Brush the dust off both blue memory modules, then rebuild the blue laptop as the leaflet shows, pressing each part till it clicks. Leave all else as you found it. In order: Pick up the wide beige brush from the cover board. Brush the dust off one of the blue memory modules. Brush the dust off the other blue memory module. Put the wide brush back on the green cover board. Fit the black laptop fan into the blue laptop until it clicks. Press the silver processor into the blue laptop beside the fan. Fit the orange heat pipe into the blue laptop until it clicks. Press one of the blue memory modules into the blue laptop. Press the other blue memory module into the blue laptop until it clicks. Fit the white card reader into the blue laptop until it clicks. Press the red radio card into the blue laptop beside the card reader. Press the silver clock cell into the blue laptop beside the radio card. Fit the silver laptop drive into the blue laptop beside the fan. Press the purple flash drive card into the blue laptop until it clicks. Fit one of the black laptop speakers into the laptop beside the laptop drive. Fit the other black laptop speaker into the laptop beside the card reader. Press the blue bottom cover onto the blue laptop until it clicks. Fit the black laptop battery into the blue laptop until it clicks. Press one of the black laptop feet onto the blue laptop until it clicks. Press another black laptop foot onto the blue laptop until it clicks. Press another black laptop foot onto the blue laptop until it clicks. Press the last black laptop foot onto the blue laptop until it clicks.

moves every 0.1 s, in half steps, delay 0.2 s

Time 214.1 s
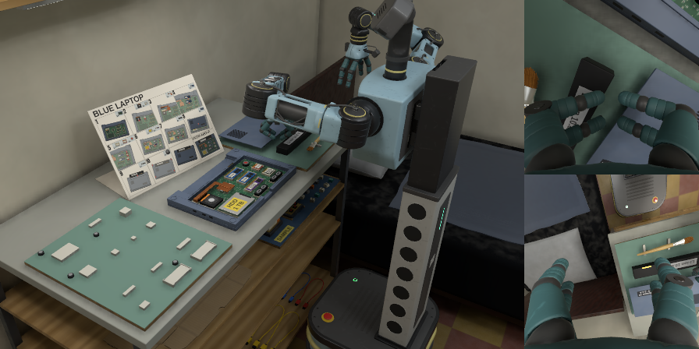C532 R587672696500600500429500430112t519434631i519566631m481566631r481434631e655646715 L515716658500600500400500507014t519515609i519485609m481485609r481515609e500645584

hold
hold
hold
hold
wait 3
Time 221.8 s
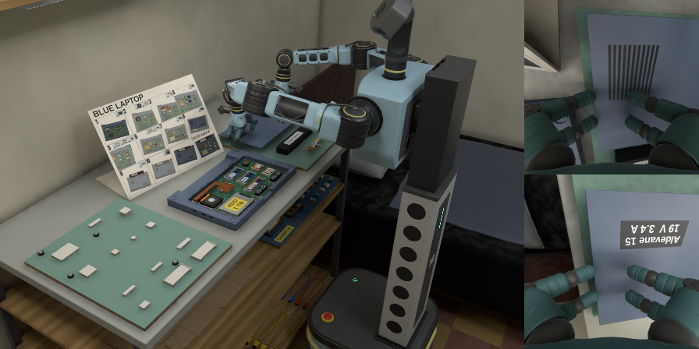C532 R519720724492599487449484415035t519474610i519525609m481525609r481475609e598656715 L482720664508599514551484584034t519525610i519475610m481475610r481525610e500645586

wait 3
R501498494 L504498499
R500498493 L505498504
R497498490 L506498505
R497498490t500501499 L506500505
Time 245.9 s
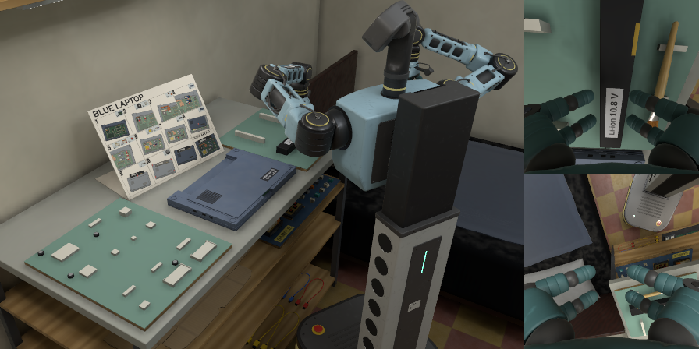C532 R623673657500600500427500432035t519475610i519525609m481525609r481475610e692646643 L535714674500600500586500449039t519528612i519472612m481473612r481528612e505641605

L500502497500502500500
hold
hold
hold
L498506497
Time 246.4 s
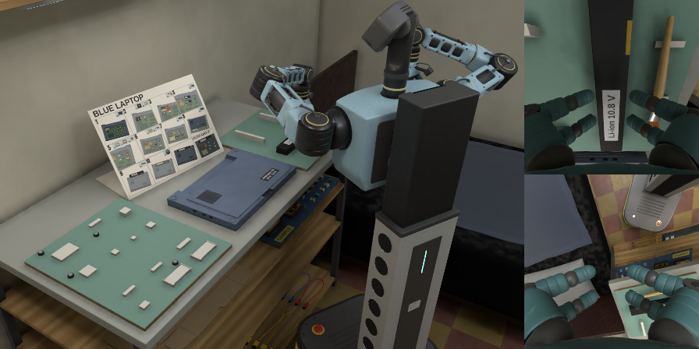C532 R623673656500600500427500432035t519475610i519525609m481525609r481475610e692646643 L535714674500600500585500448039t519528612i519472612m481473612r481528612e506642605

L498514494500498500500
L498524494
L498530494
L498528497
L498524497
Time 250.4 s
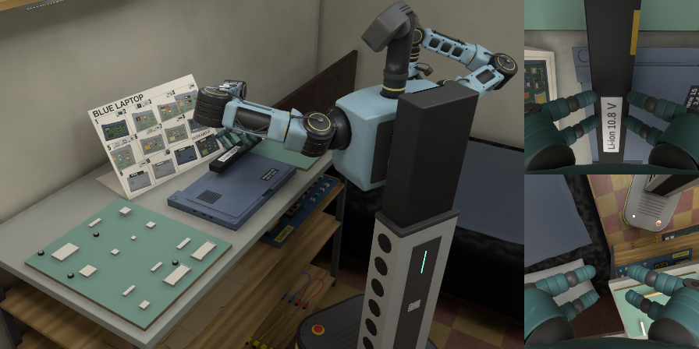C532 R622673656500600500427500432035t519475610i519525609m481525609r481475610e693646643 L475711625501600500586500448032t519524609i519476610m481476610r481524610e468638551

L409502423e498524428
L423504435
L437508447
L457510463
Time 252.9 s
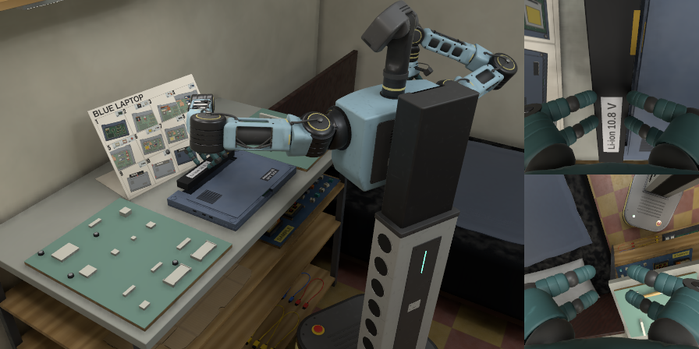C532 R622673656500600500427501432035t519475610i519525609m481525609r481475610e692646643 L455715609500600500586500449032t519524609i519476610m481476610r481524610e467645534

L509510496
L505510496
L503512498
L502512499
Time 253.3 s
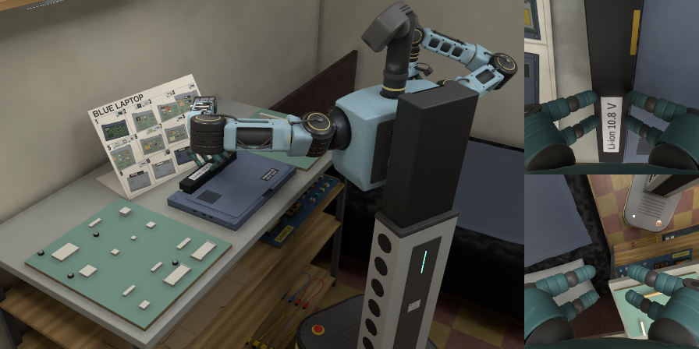C532 R622673656500600500427501432035t519475610i519525609m481525609r481475610e692646643 L457716608500600500586500449032t519524609i519476610m481476610r481524610e468646534

L502512499
L502512499
L502512499
L502514499
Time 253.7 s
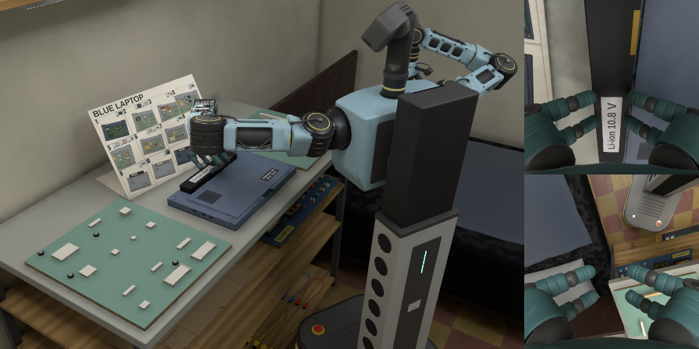C532 R622673656500600500427501432035t519475610i519525609m481525609r481475610e692646643 L457719608500600500586500449032t519524609i519476610m481476610r481524610e467646534

L502516499
L502520499
hold
hold
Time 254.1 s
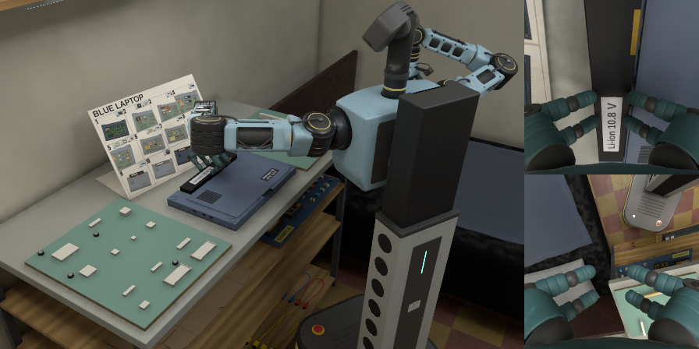C532 R623673656500600501427500432035t519475610i519525609m481525609r481475610e692646643 L457719608500600501586500449032t519524609i519476609m481476610r481524610e467646534

hold
L500524497
L500528497
hold
hold
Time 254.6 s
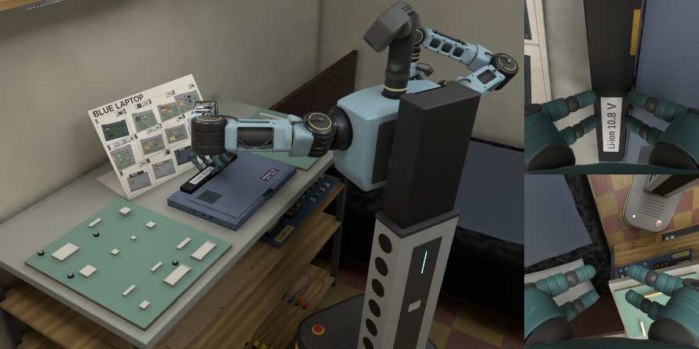C532 R623673656500600501427500432035t519475610i519525609m481525609r481475610e692646643 L457719608499600501586501449032t519524609i519475609m481475610r481524609e467647534

hold
hold
L499530498
L499534498
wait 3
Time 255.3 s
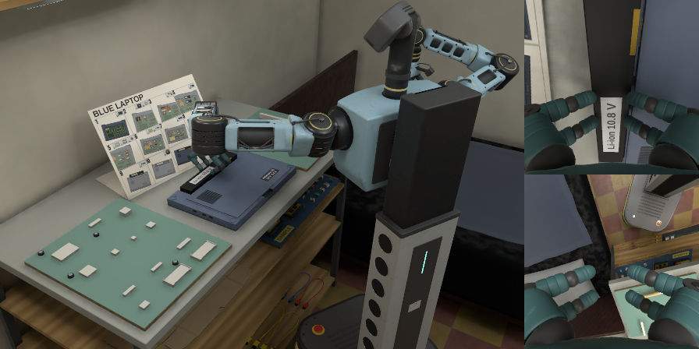C532 R623673656500600501427500432035t519475610i519525609m481525609r481475610e692646643 L457719608499600501586501449032t519524608i519475609m481475609r481524609e467647535

L500538497
L500540497
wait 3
L499532498496500498500
L500524497
L499512498
L500498497
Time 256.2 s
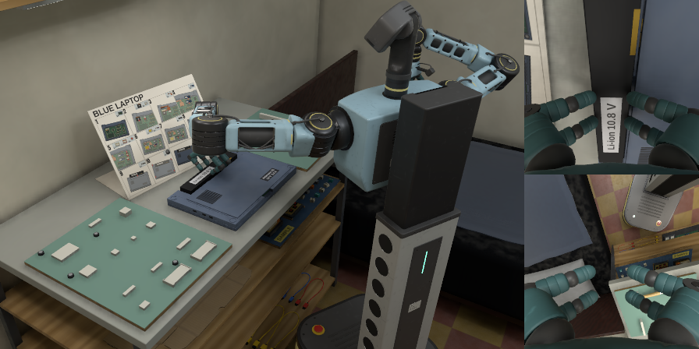C532 R623673656500600501427500432035t519475610i519525609m481525609r481475610e692646643 L457720608499600502586502449032t519524608i519475609m481475609r481524608e467647534

L502484499
L500470500
L496464501
L491462504
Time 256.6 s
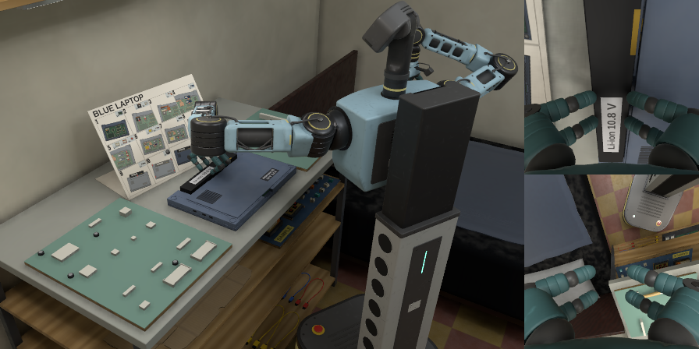C532 R622673657500600500427501432035t519475610i519525609m481525609r481475610e692646643 L457719608500600500586500449032t519524609i519475609m481476609r481524609e467647534

L489470506
L488482507
L490490507
hold
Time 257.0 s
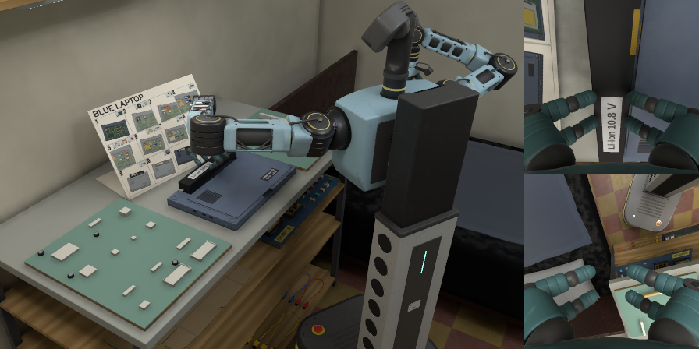C532 R622673656500600501427501432035t519475610i519525609m481525609r481475610e692646643 L455714609500600500586500449032t519524609i519476609m481476610r481524609e467646535

L500496500
hold
hold
hold
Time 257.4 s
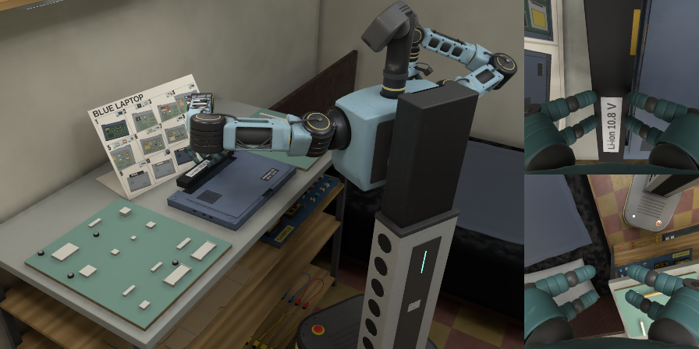C532 R622673656500600500427501432035t519475610i519525609m481525609r481475610e692646643 L455714610500600500586500449032t519524609i519476609m481476610r481524609e467646535

hold
L503498498
L506500495
L510502493501500502500
L511506492
L513508490
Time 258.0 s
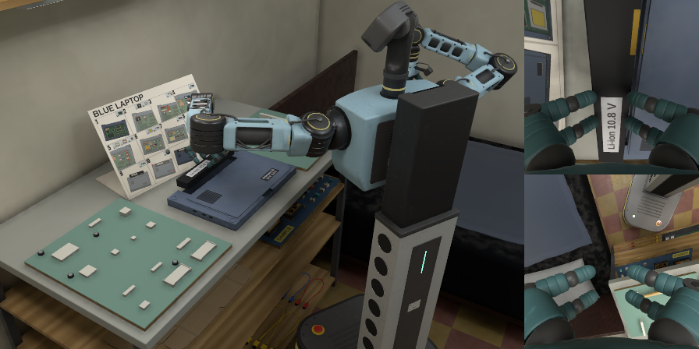C532 R622673656500600500427501432035t519475610i519525609m481525609r481475610e692646643 L455714609500600500586500449032t519524609i519476609m481476610r481524609e467646535

L511508492
L510510493501500502500
L508510494
L505512496500500503500
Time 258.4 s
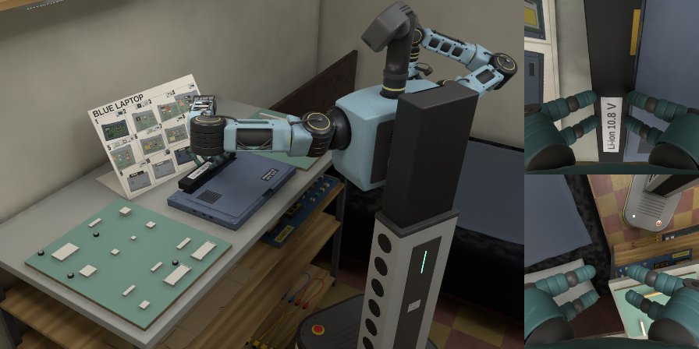C532 R622673656500600500427501432035t519475610i519525609m481525609r481475610e692646643 L456716608499600500586501449032t519524609i519476609m481476610r481524609e468646533

L503512498
L502514499500500503500
L502514499
L502514499
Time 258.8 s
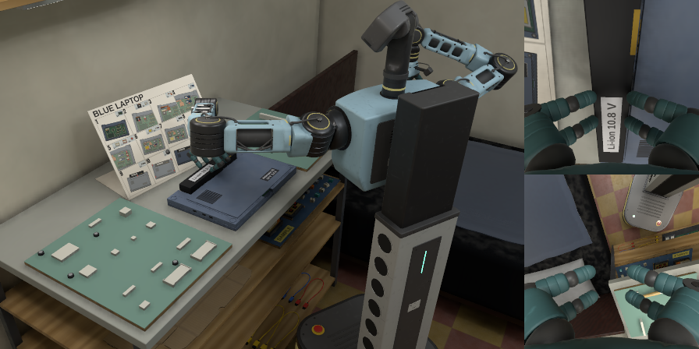C532 R622673656500600500427501432035t519475610i519525609m481525609r481475610e692646643 L457718608498600500586502449032t519524609i519476609m481476610r481524609e468647533

L503514498501500502500
L502514499
L502514499
L502518499
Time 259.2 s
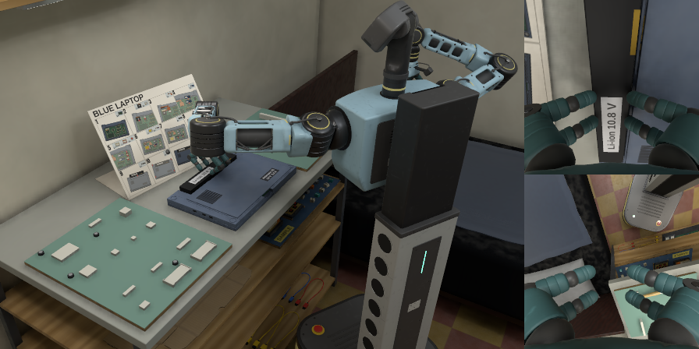C532 R622673656500600500427501432035t519475610i519525609m481525609r481475610e692646643 L457720608498600501586502449032t519524609i519475610m481475610r481524609e467647534

hold
hold
hold
L502510499t500489494i500519488m500519488r500483490
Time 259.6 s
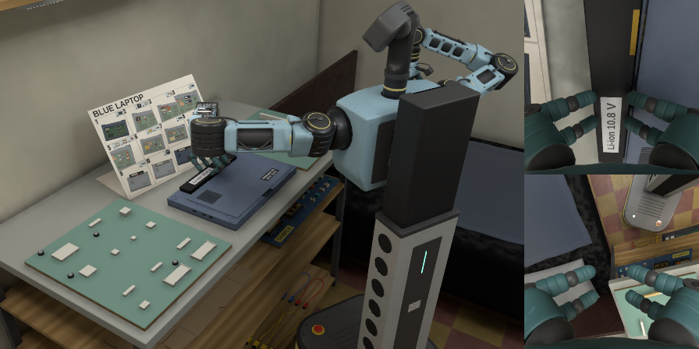C532 R623673656500600501427501432035t519475610i519525609m481525609r481475610e692646643 L457720608497600501586503449032t519524608i519475610m481475610r481524609e467647534

L502506499t500495497i500509495m500509495r500492496
L502492499t500501500i500499500m500500501r500501500
L502480499t500502501i500498501m500499501r500502501
L502468499t500503502i500497502m500497502r500503502
L500462497t500502502i500498502m500498502r500502502
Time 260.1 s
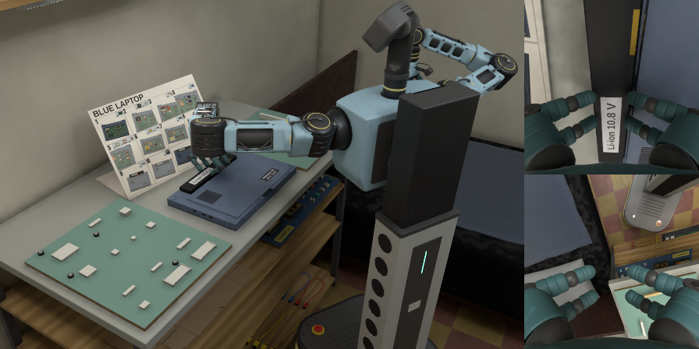C532 R622673656500600500427501432035t519475610i519525609m481525609r481475610e692646643 L457720608497600501586503449033t519524609i519475610m481475610r481524609e467648533

L502468496t500502502m500499501r500502502
hold
L502492499
hold
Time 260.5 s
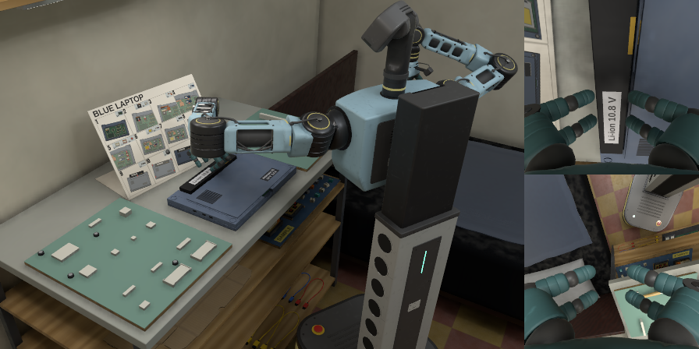C532 R623673656500600500427500432035t519475610i519525609m481525609r481475610e692646643 L457715608497600501586503449037t519526611i519473612m481473612r481526611e468647532

hold
Lm500499500
L502500496t500496498i500503498m500503498r500496498
L500500487500498500500t500490498i500509498m500509498r500490498
R502500499 L498500474498494501500t500490498i500509498m500509498
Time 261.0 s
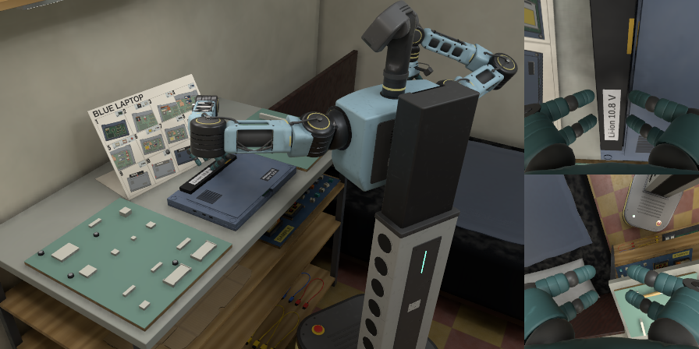C532 R622673656500600500427501432035t519475610i519525609m481525609r481475610e692646643 L457715608497600501586503449037t519527611i519473612m481473612r481527611e468647532

L495498451497490502500t500499499i500502499m500501499r500499499
L492498426496486501500t500496497i500507496m500507496r500493496
L489498396494480502500t500498500i500504499m500503499r500497499
L487498370494474502500t500494498i500508496m500508496r500492496
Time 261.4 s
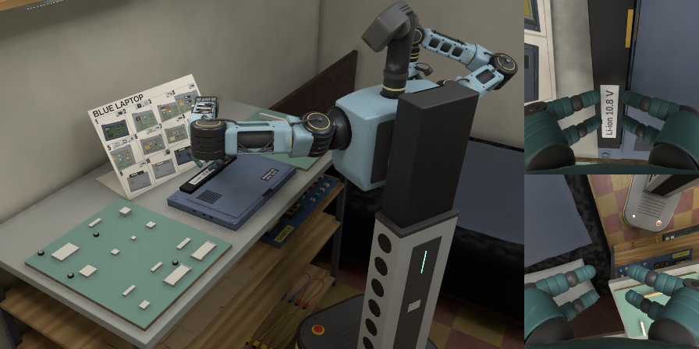C532 R622673656500600500427500432035t519475610i519525609m481525609r481475610e692646643 L456715604497600500587503451023t519519609i519480610m481480610r481520609e469649527

L486498350492472503500t500492495i500512492m500513492r500488492
L486500335491470502500t500500501i500500501m500500501r500500501e571562376
L485500328488470501500i500496503r500504503e582562383
L483500325488470501500r500507505e590560394
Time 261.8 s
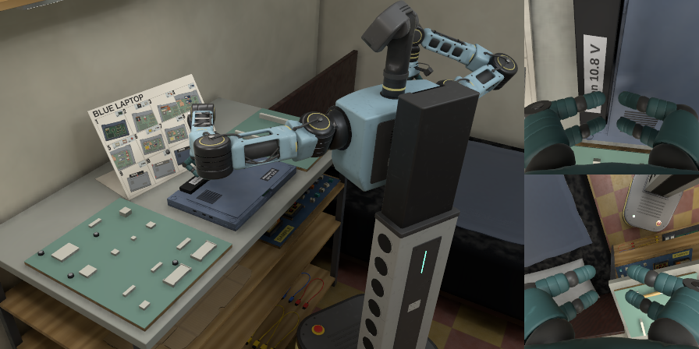C532 R622673656500600500427500432035t519475610i519525609m481525609r481475610e692646643 L454715585496600497593503462006t519512606i519490604m481490604r481510604e476655510

L484500324488468501500t500502501e598550404
L483500322488468501500
L485500321487468500500e598510421
L485500321487470500500e592494433
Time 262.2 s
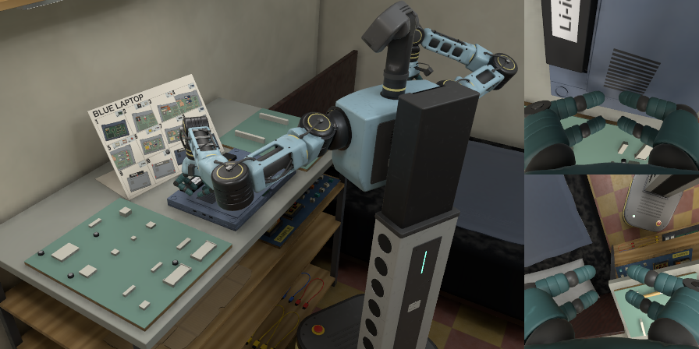C532 R622673656500600500427500432035t519475610i519525609m481525609r481475610e692646643 L451715559496600492597502477015t519516609i519484608m481484609r481516608e490664494

L483500322487470500500e587472439
L482498323488470501500e578466451
L482498330490470500500e568460461
L483498342489470498500e553454470
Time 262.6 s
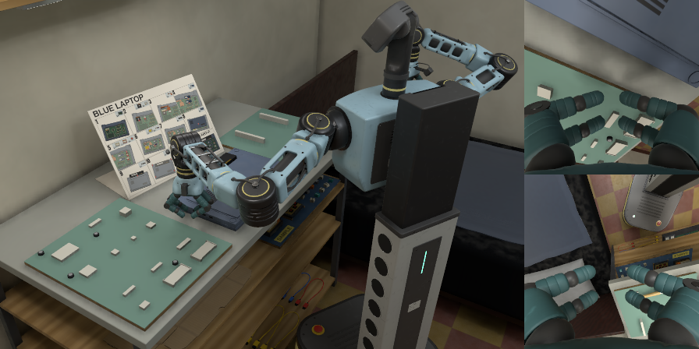C532 R622673656500600500427500432035t519475610i519525609m481525609r481475610e692646643 L449715533499599487600501493016t519516609i519484609m481484609r481516609e504662484

L487500360490472500500e540464480
L487502377490476500500
L490508400493482500500
L492512420494488499500
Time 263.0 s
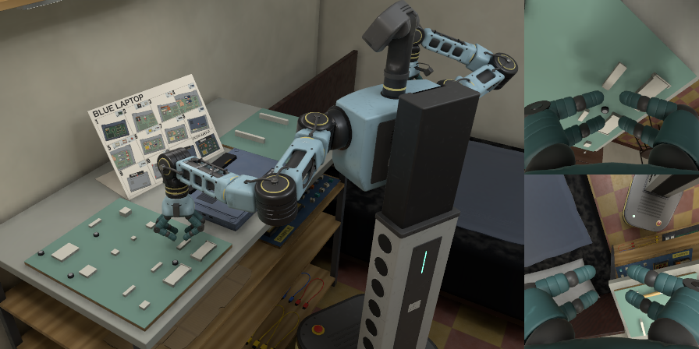C532 R622673656500600500427501432035t519475610i519525609m481525609r481475610e692646643 L446715507502598482600500510016t519516609i519484609m481484609r481516609e511657480

L496516445
L497518467
L500514483
hold
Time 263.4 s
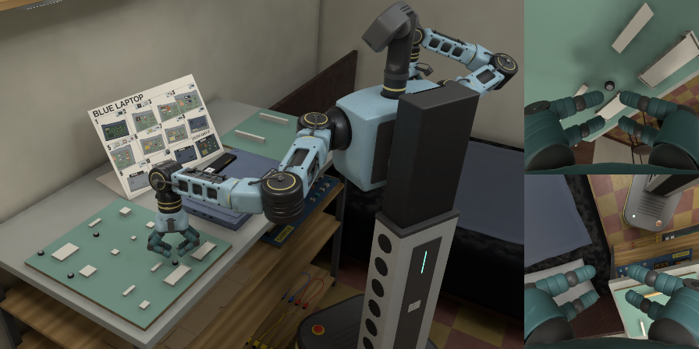C532 R622673656500600501427501432035t519475610i519525609m481525609r481475610e692646643 L445717497503598480599500515016t519516609i519484609m481484609r481516609e513656479

hold
hold
hold
hold
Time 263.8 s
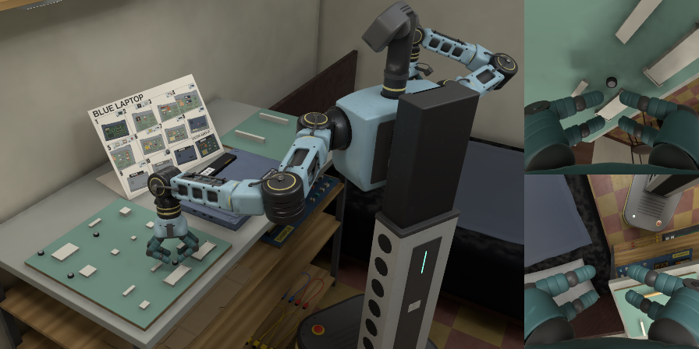C532 R622673656500600501427501432035t519475610i519525609m481525609r481475610e692646643 L445718496503598479599500515016t519516609i519484609m481484609r481516609e513656479

hold
L498500501
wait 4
L503506500
L503514500
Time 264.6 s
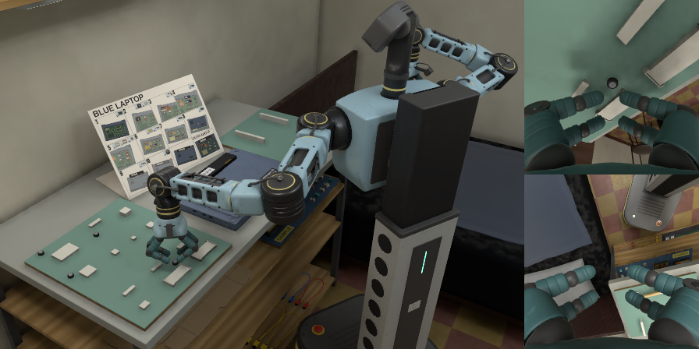C532 R622673656500600501427501432035t519475610i519525609m481525609r481475610e692646643 L444719496503598479599500515016t519516609i519484609m481484609r481516609e513656479

L503524500501498502500
L503528500
L501526502
L500520500
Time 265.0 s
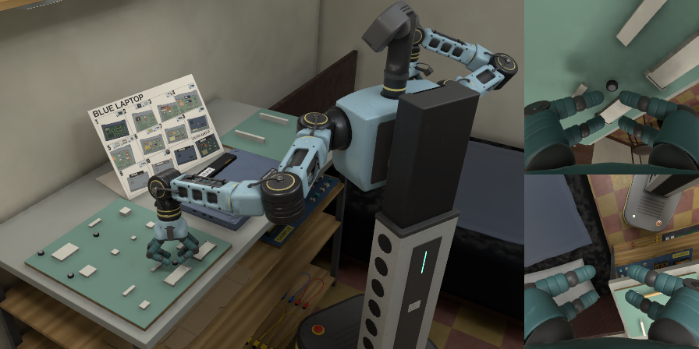C532 R622673656500600501427501432035t519475610i519525609m481525609r481475610e692646643 L445721496503598480599500515016t519516609i519484609m481484609r481516609e513657479

L500514500
hold
hold
hold
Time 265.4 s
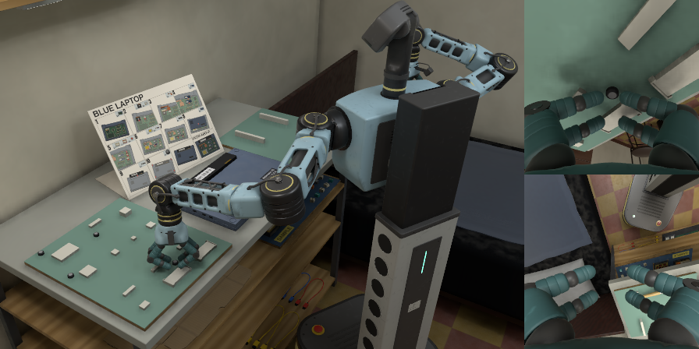C532 R622673656500600501427501432035t519475610i519525609m481525609r481475610e692646643 L444724496503598480599500516016t519516609i519484609m481484609r481516609e513657479

hold
Lt500495500i500505500m500505500r500495500
hold
Lt500495500
Lt500495500i500505500m500505500r500495500
Lt500495500i500505500m500505500r500495500
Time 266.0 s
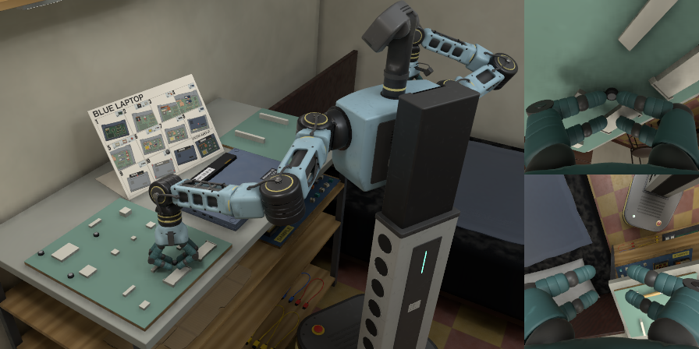C532 R622673656500600501427501432035t519475610i519525609m481525609r481475610e692646643 L444724496503598480599500516007t519511609i519488609m481489609r481512609e513657479

Lt500501500i500499500m500505500
Lm500505500r500495500
Lt500498499i500502499m500500499r500499500
Lt500495498i500506497m500502498r500497498
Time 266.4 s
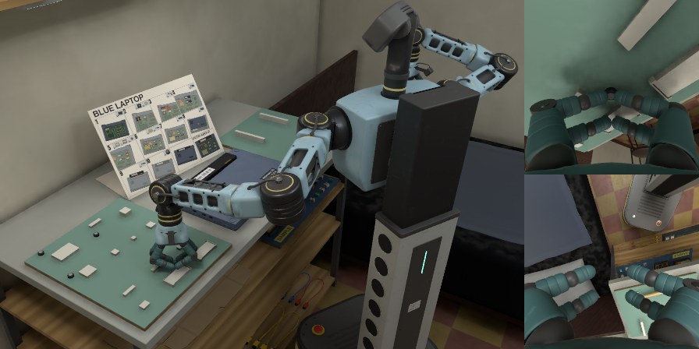C532 R623673656500600501427501432035t519475610i519525609m481525609r481475610e692646643 L445724496503598480599500516007t519511609i519488609m481493609r481508609e513657479

Lm500502497
hold
Lt500496497i500507496m500503498r500497498
Lm500504497r500497497
Lt500495496i500508495r500496497
hold
Lt500494496i500509494m500505497r500496497
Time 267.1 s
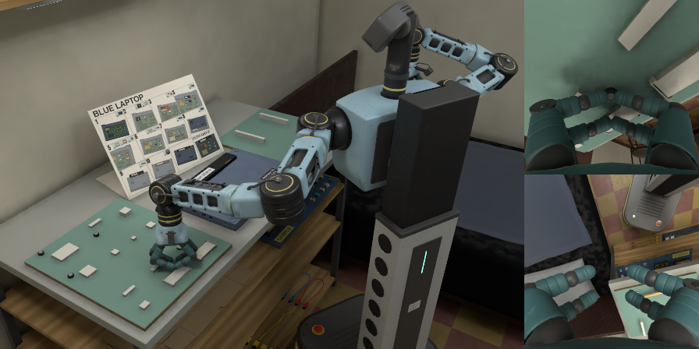C532 R623673656500600501427501432035t519475610i519525609m481525609r481475610e692646643 L445724496503598480599500516005t519510610i519488609m481494607r481506608e513657479

hold
L502492499
L502482499e500500500
L500466510500502500500e500500500
L496450531500504500500
